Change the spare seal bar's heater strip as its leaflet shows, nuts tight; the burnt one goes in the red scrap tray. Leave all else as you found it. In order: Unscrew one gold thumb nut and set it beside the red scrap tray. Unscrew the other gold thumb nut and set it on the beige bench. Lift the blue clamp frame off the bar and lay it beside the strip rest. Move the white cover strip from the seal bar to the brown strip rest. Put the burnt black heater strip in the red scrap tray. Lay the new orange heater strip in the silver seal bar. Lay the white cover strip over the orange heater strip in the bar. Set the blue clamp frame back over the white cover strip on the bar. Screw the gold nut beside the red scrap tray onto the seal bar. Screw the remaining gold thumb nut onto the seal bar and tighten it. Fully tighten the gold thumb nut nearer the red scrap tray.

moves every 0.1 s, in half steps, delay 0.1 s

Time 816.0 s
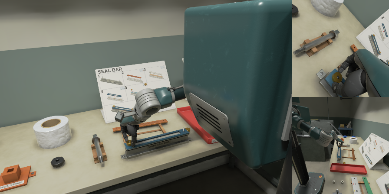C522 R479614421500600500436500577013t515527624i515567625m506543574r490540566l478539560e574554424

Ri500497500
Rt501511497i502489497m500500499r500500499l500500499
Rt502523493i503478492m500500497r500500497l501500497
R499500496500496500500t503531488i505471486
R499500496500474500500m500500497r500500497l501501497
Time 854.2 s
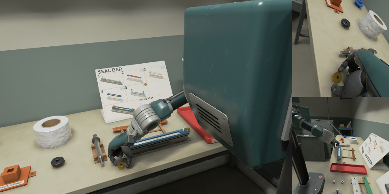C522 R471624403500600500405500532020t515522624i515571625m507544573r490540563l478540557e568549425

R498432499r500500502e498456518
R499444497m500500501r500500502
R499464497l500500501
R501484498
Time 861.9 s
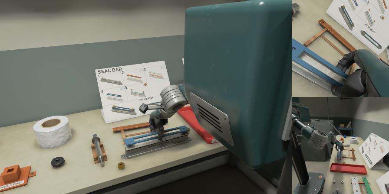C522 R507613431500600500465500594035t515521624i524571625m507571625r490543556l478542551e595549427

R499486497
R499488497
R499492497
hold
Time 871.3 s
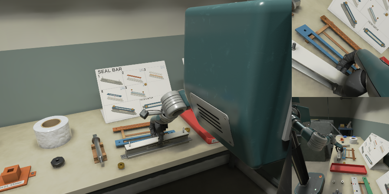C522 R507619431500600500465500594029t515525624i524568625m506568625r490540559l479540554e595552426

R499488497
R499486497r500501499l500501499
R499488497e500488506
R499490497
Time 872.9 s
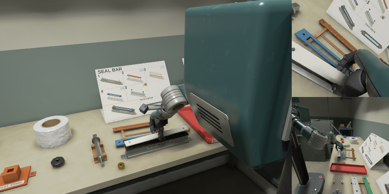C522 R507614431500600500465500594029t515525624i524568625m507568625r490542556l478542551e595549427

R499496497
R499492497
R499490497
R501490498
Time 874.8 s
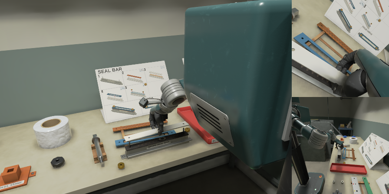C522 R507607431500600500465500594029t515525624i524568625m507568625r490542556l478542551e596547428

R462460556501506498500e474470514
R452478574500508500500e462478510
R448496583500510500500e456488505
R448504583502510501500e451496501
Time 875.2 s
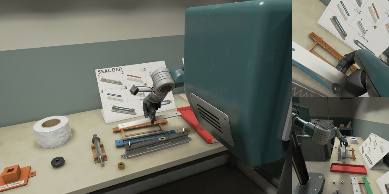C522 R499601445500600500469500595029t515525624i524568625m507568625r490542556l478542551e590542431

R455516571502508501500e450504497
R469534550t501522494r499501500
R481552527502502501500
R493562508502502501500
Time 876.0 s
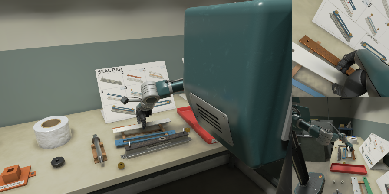C522 R491619460500600500474500597029t514525624i524568625m507568625r490543556l478542551e578549427

hold
hold
hold
R501504498
R501508498500502500500
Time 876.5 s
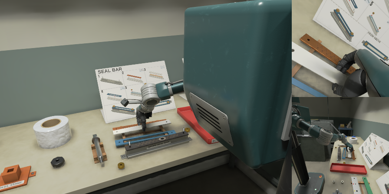C522 R491620460500600501474500597029t514525624i524568625m507568625r490543556l478542551e577549427

R501510498
R501510498500502500500
R503510499500502500500
R501510498500502500500
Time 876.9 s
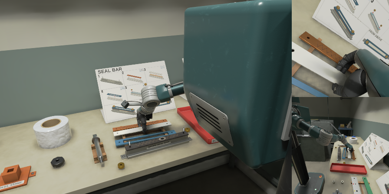C522 R491623461500600500476500597029t514525624i524568625m507568625r490543556l478542551e577551426

R501510498
R499508497
R499508497
R499510497
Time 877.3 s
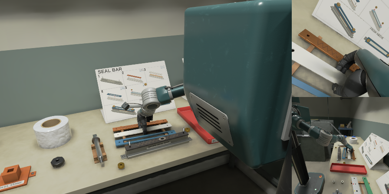C522 R492625461500600500476500597029t514525624i524568625m507568625r490543556l478542551e577552426

R499510497
R499498497
hold
hold
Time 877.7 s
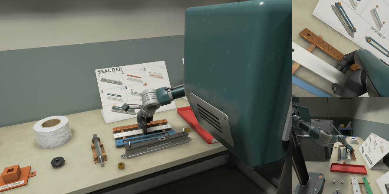C522 R492626461500600500476500597029t514525624i524568625m507568625r490543556l478542551e576553425

Rt503522494
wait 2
Rt503521494m499491497
Rt501510498i499495499m500495499
Rt499500500i500501500m501500500
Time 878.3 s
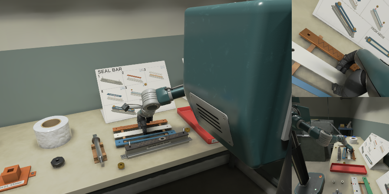C522 R492626461500600500476500597029t515525624i524568625m506568625r490543556l478542551e576553425

R501500498t500499500m500501500
Rt500499500i500502500m500502500
Rt500498500i500502500m500502500
Rt500497500i500503500m500504500
hold
Rm500504500
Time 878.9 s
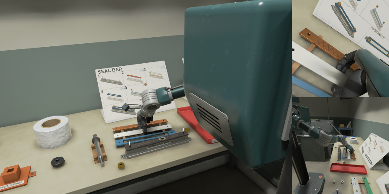C522 R492626461500600500476500597035t514521624i524571625m507571625r490543556l478542551e577553425

hold
hold
R499488497
R499474497
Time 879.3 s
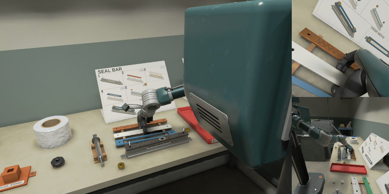C522 R492626461500600500476500597039t514520624i524573625m507574625r490543556l478542551e577553425

R499452497r500499502l500499502
R499430497i500501500r500500504l500499503
R509424480500498500500r500499504e521464518
R524430451500494500500t501501500r500498507l501499505e536468518
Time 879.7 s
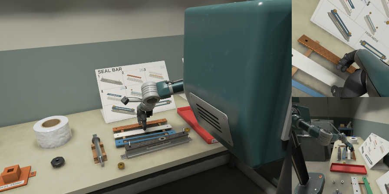C522 R492614460500600500476500597039t514519624i524573625m507575625r490542559l478541554e580547429

R539452429500492500500t501503500i500499500m499499500r500498506l501498505e547482511
R547476413500490500500t501511498i499495499m499496499r500499503l501499503e550494503
R551496408499488497500t500503500i500499500m500499500r500500502l501500502
R548504409499488497500t500498500
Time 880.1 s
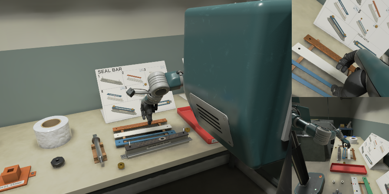C522 R499605447499600501471499596035t515523624i524572625m506573625r490540565l479539558e588544430

R537512428498492499500m500501501l500500501
R524520453498496499500
R511520476
R502510490
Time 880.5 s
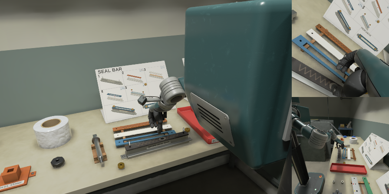C522 R507607432500600500465500594036t515521624i524572625m506573625r490540566l479539559e595548428

hold
hold
R499500497
R499510497
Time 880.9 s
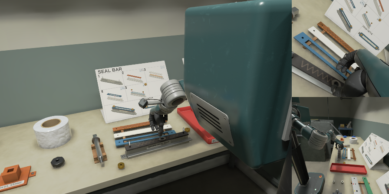C522 R507609431500600500465500594037t515521624i524572625m506573625r490540566l478539559e596548428

R499520497
R499524497e501504498
R501526498
R499528497500498500500
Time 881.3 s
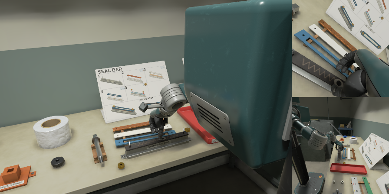C522 R507613431500600500465500594037t515521624i524572625m506573625r490540566l478539559e595550427

R499528497
R499524497
R499522497
R499514497
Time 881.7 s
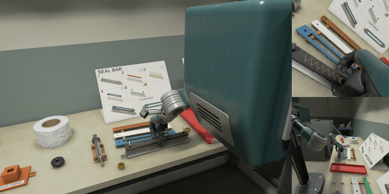C522 R507619431500600499464500593037t515521624i524572625m506573625r490540566l478539559e595552426

hold
hold
Rt500502500i500498500m500497500
Rt500505500i500496500m500495500
Rm500495500
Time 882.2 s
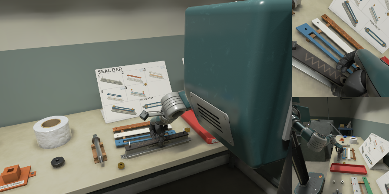C522 R507620431500600500464500593035t515522624i524571625m506572625r490540566l478539559e595553425

Rt500504500i500496500m500495500
Rt500503500i500496500m500495500
Rt500498500i500496500m500495500
Ri500496500m501500500
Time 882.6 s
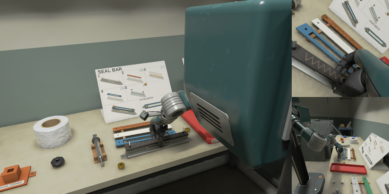C522 R507620431500600500464500593026t515525624i524566625m506566626r490540566l478539559e595553425

Rt500508498i499498499m500497498r500500499
Rt501517496i499494498m500493497r500500497l501500497
Rt502524493i498491497m499489496
Ri499490497r500500497
Rt502521494m499489496r500500497l501501498
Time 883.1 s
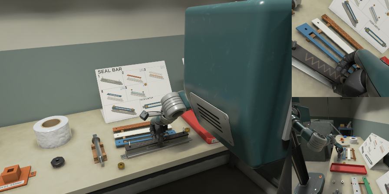C522 R507620431500600500464500593023t515527624i523565625m506565625r490540563l479539557e595553425

Ri499489497l501501498
Rr500500497l500500498
Ri498490497r500501497l500500498
hold
R499494497r500501497l500501498
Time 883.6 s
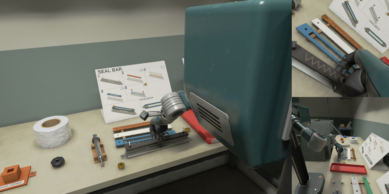C522 R507620431500600500464500593023t515527624i524565625m506565625r490540560l479540554e595553425

R499490497
R499486497
R499486497r500501499l500501499
R498488499
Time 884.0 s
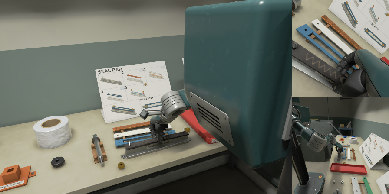C522 R507619431500600500464500593023t515527624i523565625m506565625r490541557l478541552e595553426

R498492499
hold
hold
hold
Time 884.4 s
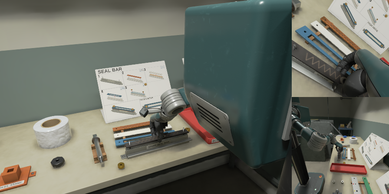C522 R507617431500600500464500593023t515527624i523565625m506565625r490542557l478542551e595552426

R499494497
R499490497
R501488498
R501486498
R499486497e498488506
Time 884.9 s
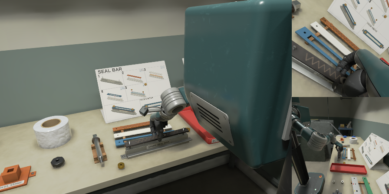C522 R507616431500600500464500593023t515527624i523565625m506565625r490542557l478542551e596551426

R499488497
R499488497
R499486497t501521493r500501499
R499486497
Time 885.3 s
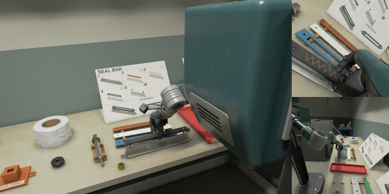C522 R507613431500600500464500593023t515527624i523565625m506565625r490542557l478542551e596549427

R499488497
R499488497
R499490497
hold
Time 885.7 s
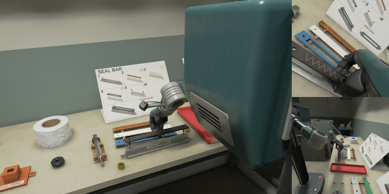C522 R507611431500600500464500593023t514527624i523565625m506565625r490543556l478542551e596549427

hold
R502480501
R505462504502498501500
R514458509502492501500
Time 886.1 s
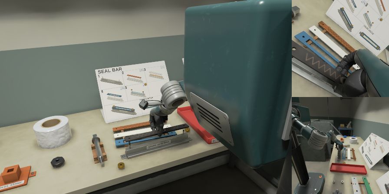C522 R507609431500600500464500593023t514527624i523565625m506565625r490543556l478542551e596548428

R522466515500484500500
R530476524500474500500e556460505
R535488528500466500500e566458501
R540494532500464500500
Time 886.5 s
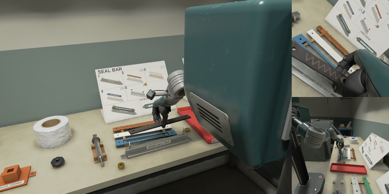C522 R513601436500600500451500587023t514527624i523565625m506565625r490543556l478542551e608539429

R543496535502464501500
R545498535502464501500
R545498535500464500500
R545498535500464500500
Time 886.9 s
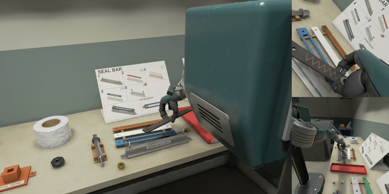C522 R523601443500600500429500570023t514527624i523565625m506565625r490543556l478542551e622532425

R545498535500462500500
R543498535500462500500e533454491
R543498535500464500500
R544498537502464501500
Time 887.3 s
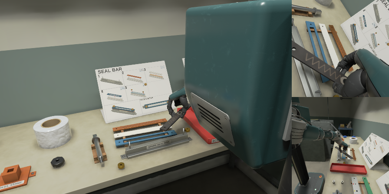C522 R532601450500600500414500551023t514527624i523565625m506565625r490543556l478542551e629526423

R546498538502464501500
R544498537500464500500
R543498535500464500500
R541498532500462500500
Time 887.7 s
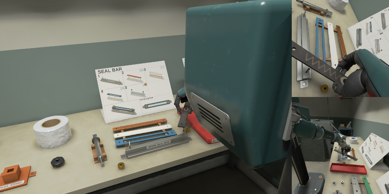C522 R542601459500600500403500526023t514527624i523565625m506565625r490543556l478542551e632520422

R543498533500462500500
R543498533502462501500
R541498532502462501500
R538504531500464500500
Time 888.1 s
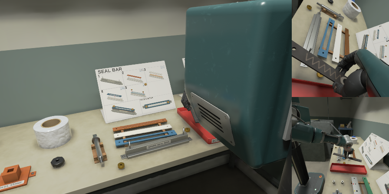C522 R552601466500600500400500498023t514527624i523565625m506565625r490543556l478542551e634525420

R533512527500466500500e474514512
R527526520500474500500
R520538514500484500500
R512544507
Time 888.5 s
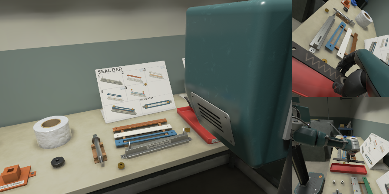C522 R560604473499600499403499474023t514527624i523565625m506565625r490543556l478542551e629529422

R504538501
R499522497503500499500
hold
hold
